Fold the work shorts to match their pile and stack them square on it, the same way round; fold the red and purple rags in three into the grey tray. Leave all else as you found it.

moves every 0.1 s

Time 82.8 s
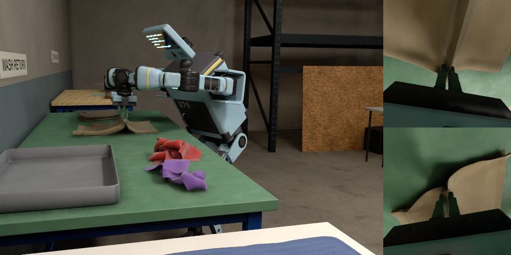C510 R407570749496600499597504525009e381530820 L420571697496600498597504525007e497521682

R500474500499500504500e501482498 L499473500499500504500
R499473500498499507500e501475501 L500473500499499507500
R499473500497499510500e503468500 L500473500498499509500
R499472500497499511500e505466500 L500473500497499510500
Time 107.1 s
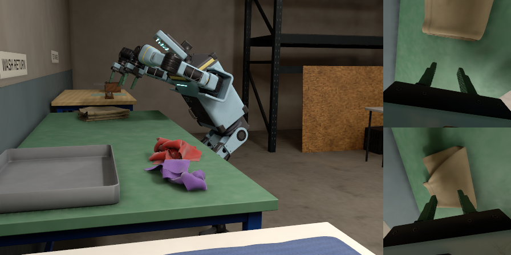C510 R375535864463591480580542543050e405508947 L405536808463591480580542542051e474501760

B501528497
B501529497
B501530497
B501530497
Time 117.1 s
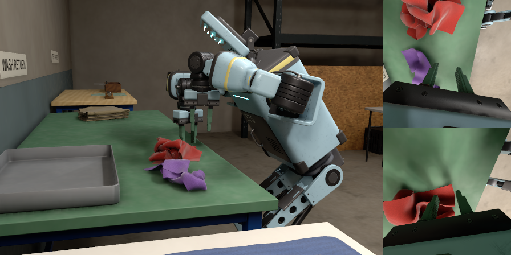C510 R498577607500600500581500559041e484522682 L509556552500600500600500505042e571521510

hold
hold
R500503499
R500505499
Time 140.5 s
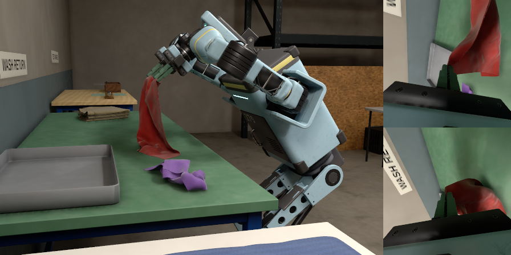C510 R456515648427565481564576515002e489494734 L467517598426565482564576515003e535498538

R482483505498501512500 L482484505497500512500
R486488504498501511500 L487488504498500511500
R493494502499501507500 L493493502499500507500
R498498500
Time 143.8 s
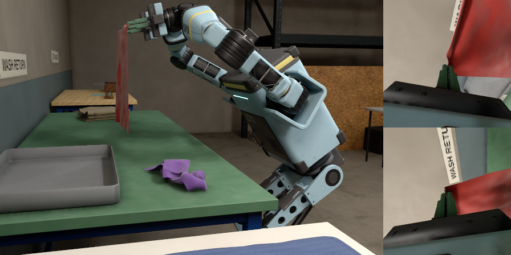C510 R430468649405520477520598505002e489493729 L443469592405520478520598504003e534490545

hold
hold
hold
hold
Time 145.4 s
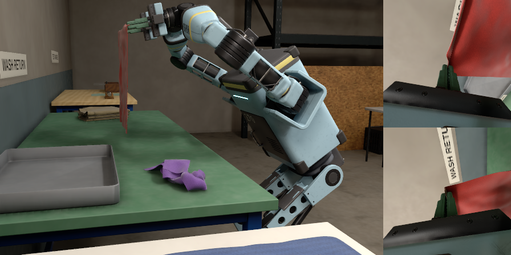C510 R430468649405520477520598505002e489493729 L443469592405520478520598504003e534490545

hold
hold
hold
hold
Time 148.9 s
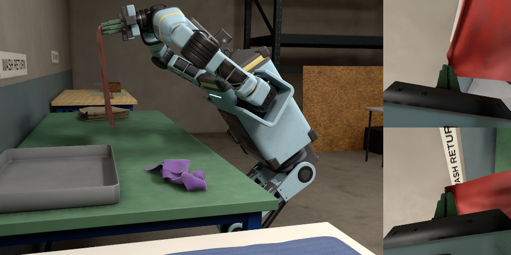C510 R404468662405520478520598505002e464493742 L417469605404520479520598504003e507490557

R494502498 L494502498
R487505496 L487505497
R481508495 L482508495
R480510496 L480509495
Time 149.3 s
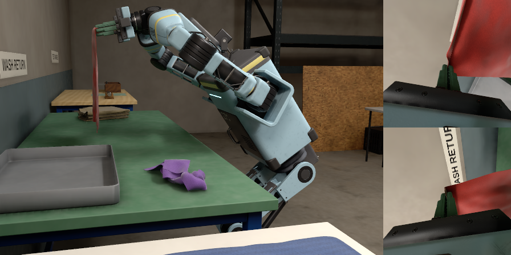C510 R398470660405521478520598505002e463494740 L411471603405521479520598504003e506492558

R481510496 L481510495
R482511495 L482511496500499500500
R483512495 L483513495
R484513496500500500500 L485513496
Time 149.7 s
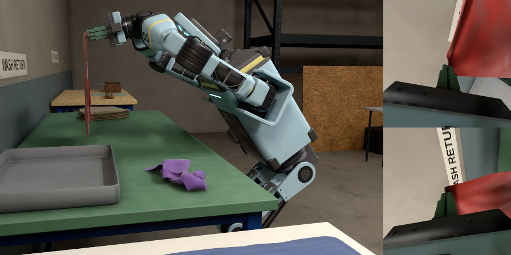C510 R391474659405520478520598505002e461498737 L405476602405521478520598504003e503495560

R489513497 L489513497
R493513498 L493513499
R497513500500500499500 L497513499501500499500
R499514500501500497500 L499513500501500498500
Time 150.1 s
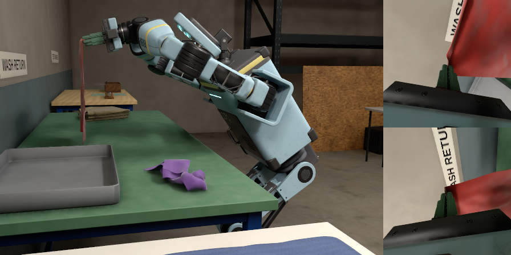C510 R388480658405521478521598505002e459501737 L401481601405521478521598505003e501498559

R500514500501500497500e500501503 L500514500501500497500
R500515500501500497500 L500516500501499497500
R500515501501500497500 L500516499501499497500
R500517500501500496500 L500517500501500496500
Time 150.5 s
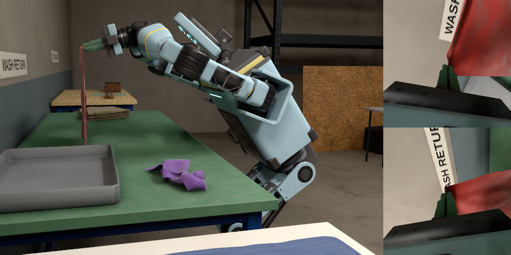C510 R388487658406527478526596506002e459502738 L401489601406526478526596506003e501500559

R503517501501500495500 L503516501501500495500
R507517501501500494500 L507516501501500494500
R512516503502500493500 L512516502501500493500
R516517504502500492500 L516517504502500492500
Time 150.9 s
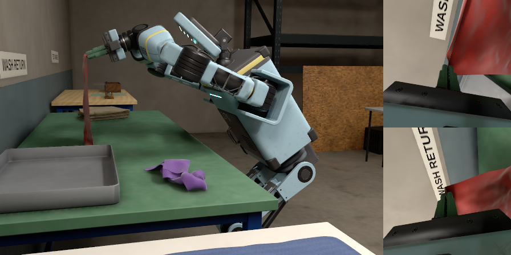C510 R392494658409536479535593508002e459504739 L405496601409535479534594508003e501502557

R520517505502500493500 L520518505502500492500
R522518506502500493500 L523518505502500492500
R524518506502500492500 L524518505502500492500
R525518506501500492500e502500508 L524518506501500492500
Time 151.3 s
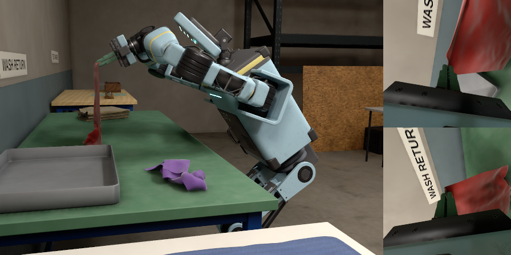C510 R401502661414546480545589511002e459505742 L415504604413546480545589511003e503503554

R524517506502500492500e502499508 L523518506501500493500e505499495
R522517505502500492500e502499506 L523517505502500493500
R521516505502500492500 L521516505502500492500
R520517504502501491500 L520517505502500490500
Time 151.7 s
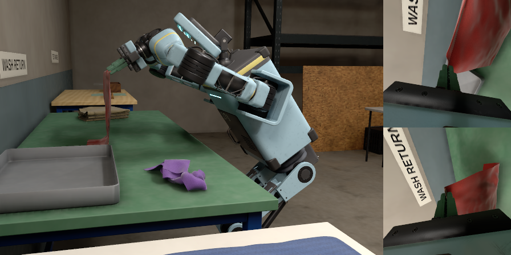C510 R410509663418555481553584513002e460505746 L423510606418554481553584512003e504503552

R519517505502501491500 L519517505502500490500
R519518504502500490500 L519518504502500491500
R519518504502500490500 L519518504502500491500
R519517505503500491500 L519517505502500490500
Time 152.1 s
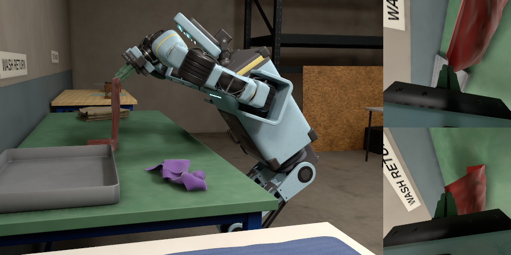C510 R418516665427566483564575515002e459507746 L432518608426565483564576515003e505504551

R520517505503500491500 L519517505502499490500
R519517505502500491500 L520517505502500491500
R519517505502500490500 L520517505502500491500
R519516505502500490500 L519516504502500490500
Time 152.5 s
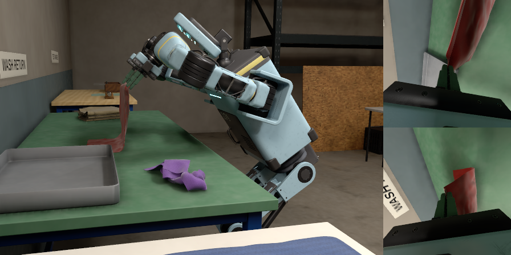C510 R428524667438577485575564517002e459509747 L441526610437577485575564517003e505506550

R520516504502500491500 L519516504502500490500
R519516504502500491500e501499502 L519516504502500491500
R519516504503500490500e502496505 L519516505502500491500
R519515504503500490500e503493504 L518515505503500491500
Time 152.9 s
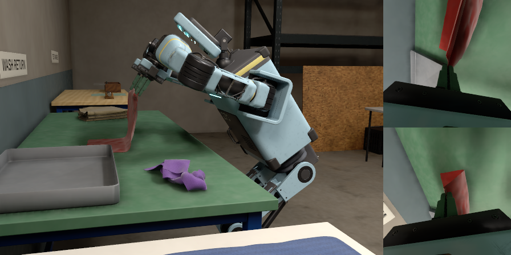C510 R436531669449585488583553519002e459509748 L449532612448585488583553519003e504508550

R519515505502500491500e502497504 L519515505503500490500e503497498
R520515505502500491500e500502503 L520516504502500490500e506492497
R521516505502500490500e499505502 L520515505502500491500e504495498
R521517505502500490500 L521517505502500491500
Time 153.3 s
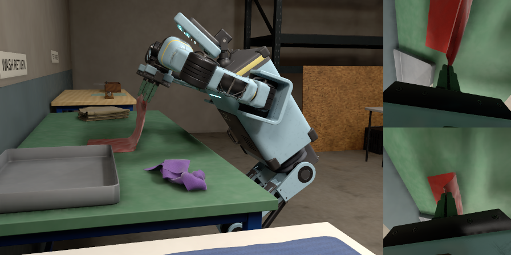C510 R444537671459591490588542520002e460509750 L457538614459591490588542521003e506506549

R521517505502500491500 L521517505502500491500
R521516505502500491500 L521516505502500491500
R522516505503500491500 L521516505502500490500
R521515505503500490500 L521515505502500490500
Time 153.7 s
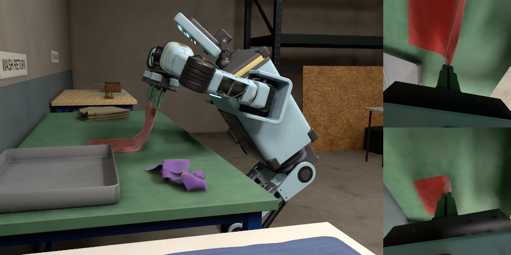C510 R453544673471596493593529522002e459512750 L466545616472596493593529522003e505509548

R520514504502500490500 L520514504502500491500
R518513504502500491500 L518514504502500491500
R516512504502500491500 L516512504502500490500
R514511504502500491500 L514510504502500490500
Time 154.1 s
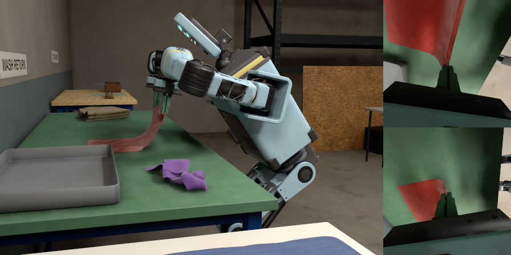C510 R461550675485599497596516522002e459515750 L474551618485599496596516522003e504513548

R512509503502500490500 L511508503503500491500
R509506502502500491500 L509507502502500492500
R505502501502500495500e500498498 L505503501501500494500
R502501500501500498500
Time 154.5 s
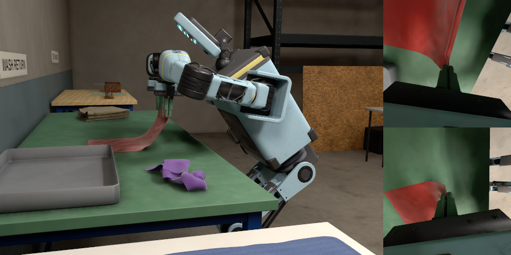C510 R465552676496600500597504522002e458517750 L478554619497600499597503523003e504515548

L500500500
hold
hold
hold
R497503500500499497500 L496503498501500497500
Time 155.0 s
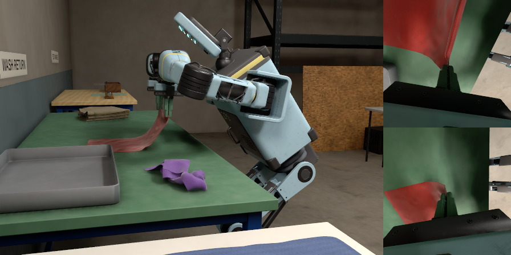C510 R465552675497600499597503522002e458517750 L478554619497600499597503523003e504515548

R493507499501499494500 L492507497502500495500
R490510497502500493500 L489509496502500493500
R489510497502500493500e498500496 L487510496502500493500
R489510497501500493500e500496497 L485510496501500493500e496505503
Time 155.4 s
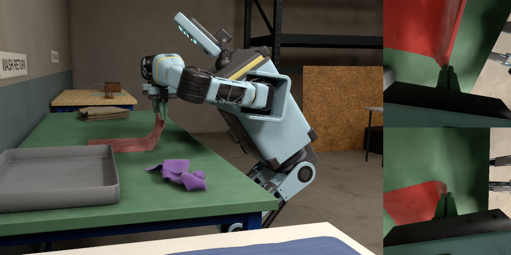C510 R461556674507600502597493523002e457519749 L473557617506600502597493523003e503519548

R488509497501500494500e499499496 L485510496501500493500e495505505
R487508497502500493500 L484508496502500493500e495505505
R486509497502500491500 L484509496503500492500e494503507
R484508496502500491500 L483508496502500491500e494498508
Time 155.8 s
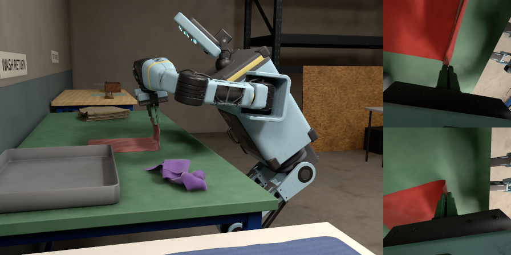C510 R455560673518598504596481523002e457520746 L467561615518598505596482522003e500521551

R483508497503500491500 L483507496502500490500e491498512
R483508497503500490500e496503485 L482507496502500490500e491499513
R483507496502500490500e497495485 L482507496502500491500e491495515
R484508496502500491500e497498484 L483508496503500491500e490500515
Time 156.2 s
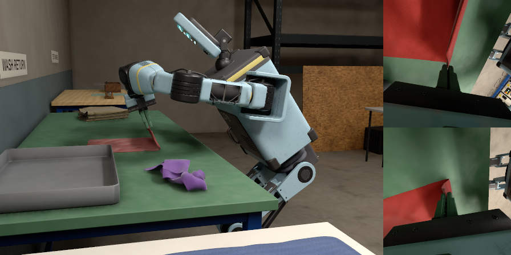C510 R448563671533594507592466522002e455521740 L459565614532594508592467522003e497519556

R485509497502500491500e497501483 L485508496503500491500e490502515
R486511497502500493500e498499484 L486511497502500492500e491500515
R487511497502500495500e498500485 L486512497501500494500e492501515
R488514497501500496500e497506484 L487514497501500496500
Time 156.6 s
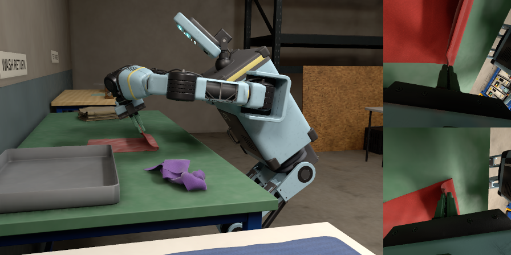C510 R442567670543590510587456521002e454521733 L453569612543590511587456521003e492520563

R488516497501500495500 L487515497501500496500
R488516497501500495500 L487516497501501495500e490507518
R489517498502500496500 L488517497501501495500e492504518
R490516498502500496500e500506484 L490515498501500496500
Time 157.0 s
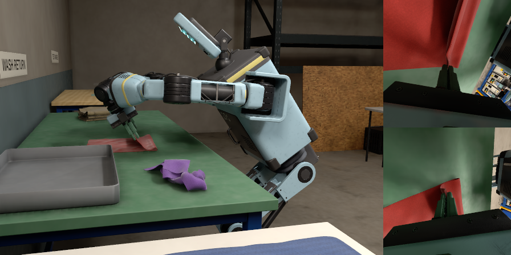C510 R437574669549586511584449520002e453526726 L447576611549586512584449519003e489523570

R491514498501500496500e500500483 L491514498501500496500
R493512498501500496500 L493513498501500495500
R495509499501500496500 L495510499500500495500
R498505500501500497500
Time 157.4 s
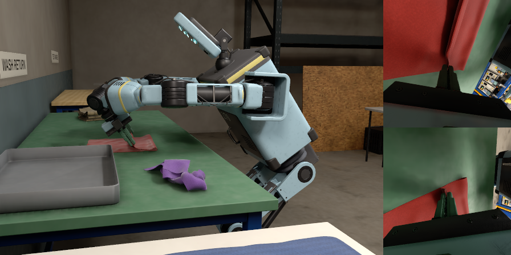C510 R434579668554583512581444519002e453527719 L444580610554583513581444519003e486528577

L499501500
hold
R500500500
hold
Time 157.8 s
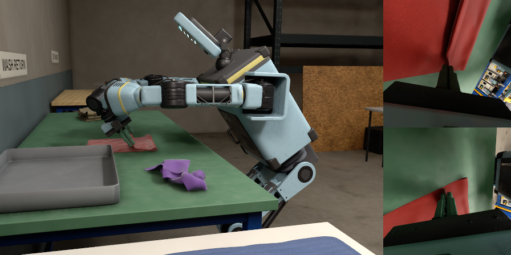C510 R433579668556582513580443519002e453528719 L444581610555582513580443519002e486528578

R500500500500500501510 L500500500500500501510
R500499499499500502507 L500499500500500502507
R499498499499500504509 L499498500500500504508
R499498500499500504500 L499497500499500504500
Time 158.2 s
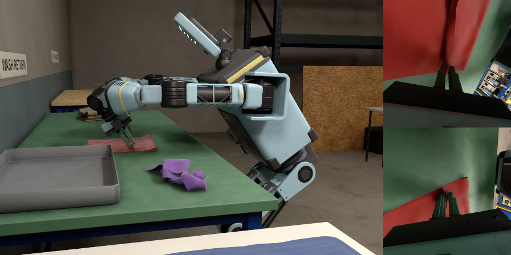C510 R433579668553584512582446519011e453527720 L444581610553584513582446519014e486527576

R498498500499500504514 L499497499499500504511
R498498499499500504500 L498498499499500504500
R498498498499500505505 L497499500499500504505
R497499499498500505500 L497499500499500505500
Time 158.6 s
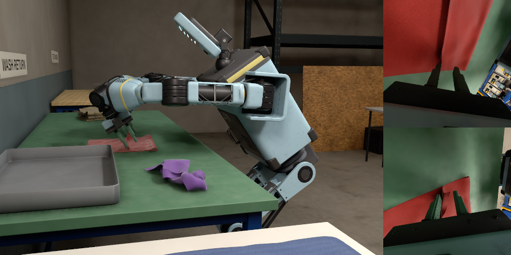C510 R433578667547587511585451520030e453525722 L443580610548587511585451520030e487525574

R495500500498500506500 L496499499499500506500
R493500498498500508500 L493500498498499508500
R491500497498500509500 L490500498498500509500
R488500497498500508500 L489500497498500509500
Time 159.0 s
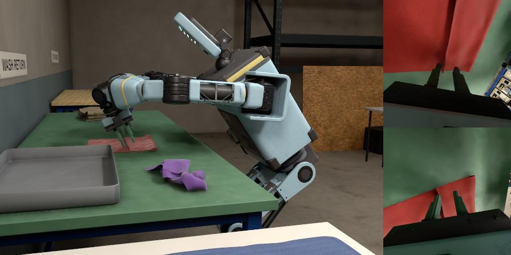C510 R430578667539592509589460521030e453524725 L441580609539591509589460521030e488523571

R486500497498500508500 L487500497498500509500
R487500497498500509500 L487501497498500509500
R488500497498500509500e501493504 L488500497498500508500
R488498498498500508500e500492501 L489498497498500508500
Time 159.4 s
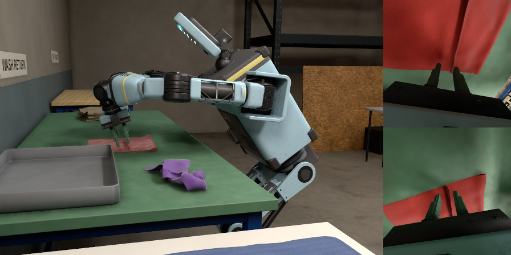C510 R424579666526596506594474522030e453522726 L435580608526596506594473522030e489521570

R488494497498500507503 L490494498498500507503
R489490497498500507500 L490490498498500507500
R488485497498500507500 L490485498499500507500
R489481497499500507500 L491481497499500507500
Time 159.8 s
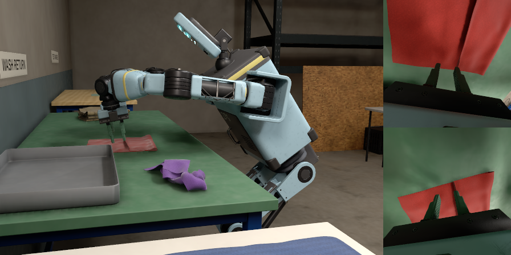C510 R419574664515599503596484523033e454519726 L430576607515599504596484522033e490518569

R489479497499500507500 L492479498498500507500
R490479498498500507500 L492479498498500507500
R491481499498500507503 L493481499499500507503
R493483499498500507500 L495483499499500507500
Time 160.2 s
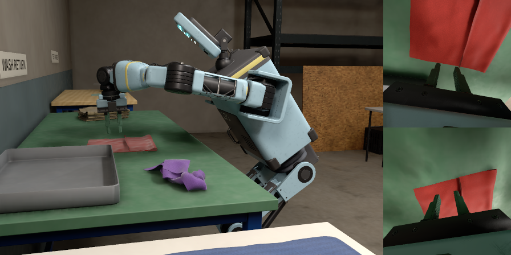C510 R415566664505600501597495523035e455514727 L427567606505600502597495522036e491513568

R496488498499500505500 L497488499499500505500
hold
R499499500500500501500
hold
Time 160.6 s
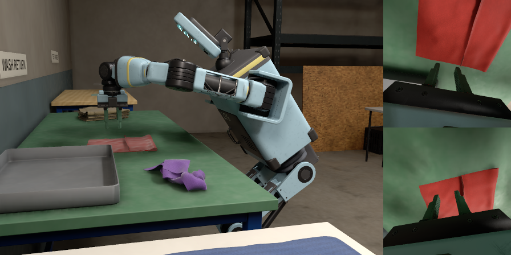C510 R414563663500600500597500523036e455512728 L426564606500600501597499522036e492511567

R500500500
hold
L500500500
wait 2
B503500500
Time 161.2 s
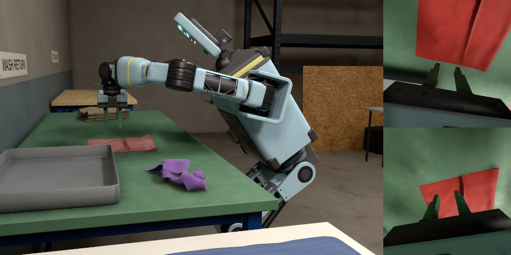C510 R414563663500600500597500523036e455512728 L426564606501600501597499522036e492511567

B515500499
B530500499
B540500499
B539500499
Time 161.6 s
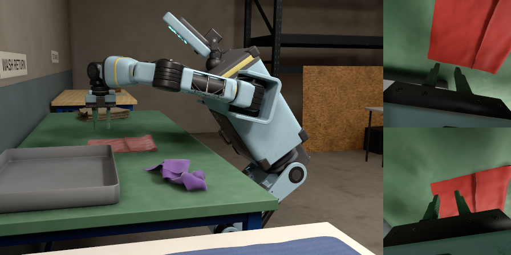C510 R403563661500600500597500523036e445512726 L415564604500600501598499522036e482511564

B528500499
hold
hold
hold
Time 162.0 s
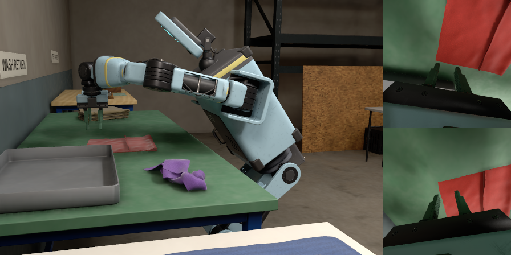C510 R397562660500600500597500523036e438512724 L409564603501600501598499522036e474511563

hold
hold
hold
hold
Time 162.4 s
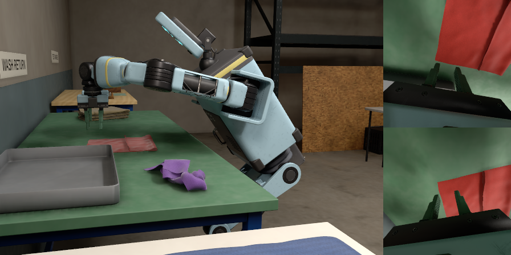C510 R396563660500600500597500523036e438512724 L408564603501600501598499522036e475511563

hold
hold
hold
hold
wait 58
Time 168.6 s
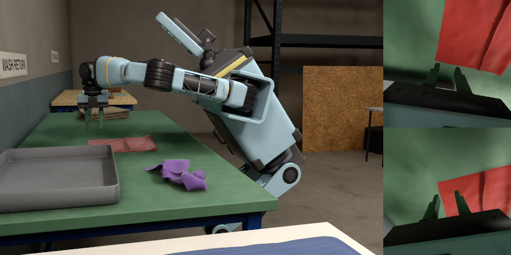C510 R396563660500600500597500523036e438512724 L408564603501600501598499522036e475511563

R509501500500500500494 L509500504500500500494
R519501499500500500488 L517501509500500500488
R526501499 L523502512
R529503499500500500494 L525503513500500500494
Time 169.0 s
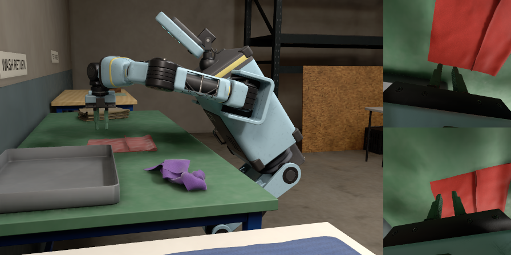C510 R403563659500600500597500523024e438512728 L415565606500600501598499522024e476511560

R529505500 L527504513
R530505500500500499493e502496510 L527505514500500500493
R530506500 L527506513499499500500
R529507500500500500497 L526507512499499500497
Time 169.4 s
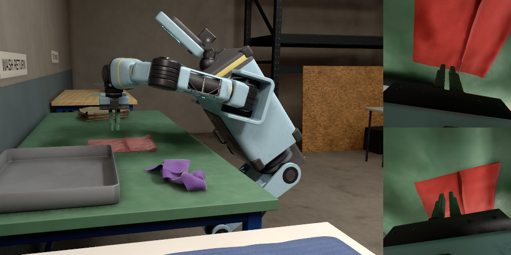C510 R416565659500600500597500522011e439511733 L426567611500600500597500522011e479510555

R525508501 L524508510
R522508502 L521509508
R518510503 L518510505
R515512503500500499494 L515512504500500500494e503501495
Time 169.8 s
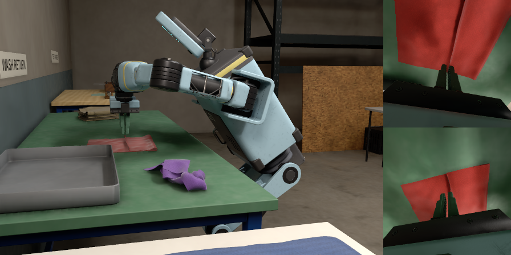C510 R426570660499600500597500522000e439512736 L436571615500600500597500523000e481511553

R514516503 L513516504e502503496
R513518503e500505504 L512518503e500505498
R511519503 L510518502
R507515501 L507516501
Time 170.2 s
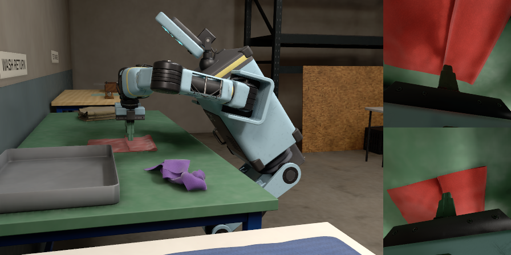C510 R432577662500600500597500522000e439515738 L441579616500600500597500523000e481512551

R503513501 L504513501
R499508500 L499508500
R494505499 L494505499
R492504498 L492504498
